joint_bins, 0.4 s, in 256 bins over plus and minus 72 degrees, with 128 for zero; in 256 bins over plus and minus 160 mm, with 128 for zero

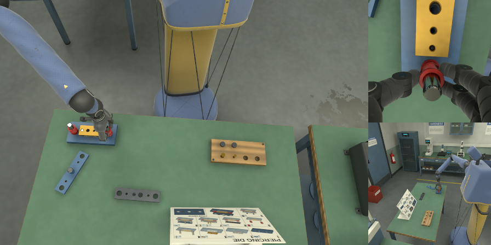R joints 87 78 -122 117 -60 -14 -43, 483 -529 81, -3 1 -100, -98 19 3, 24, tips 0 -23 176, 15 23 178, -15 23 178. Torso joints 932. Base. Camera 1015 -320 1323, -39 13 -91, 15 99 7

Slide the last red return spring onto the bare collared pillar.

128 128 128 128 128 128 128 15 128 128 128 128 128 128 128 128 128 128 128 128 128
